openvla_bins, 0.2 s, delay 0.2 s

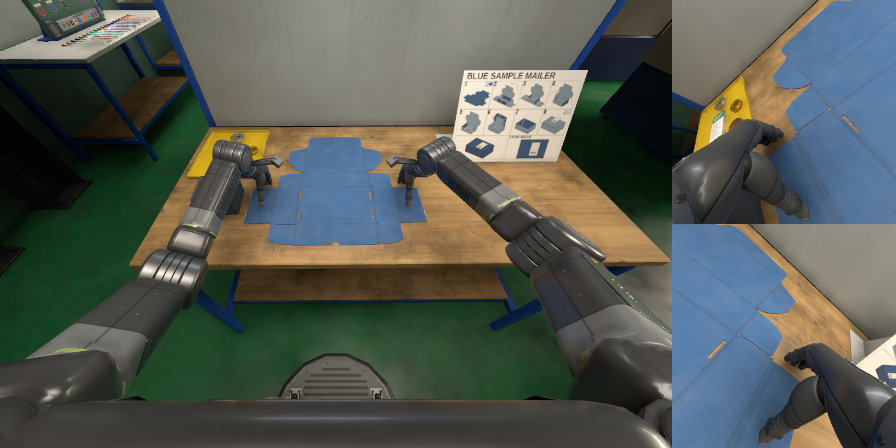R 230 -110 789, 0 69 73, -1 -73 69, 96, tips 15 -12 123, 21 106 124, 4 106 125, -13 107 122, -28 104 102. L -236 -106 785, 0 69 72, 1 72 -69, 96, tips 15 12 123, 21 -106 124, 4 -106 125, -13 -107 122, -28 -104 102. Base. Head 0 52. Camera 1427, 0 -61 -79

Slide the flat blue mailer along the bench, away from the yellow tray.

128 135 123 128 128 128 255 128 128 128 128 128 128 128 128 128 128 128 128 128 128 128 128 135 123 128 128 128 255 128 128 128 128 128 128 128 128 128 128 128 128 128 128 128 128 128 128 128 128
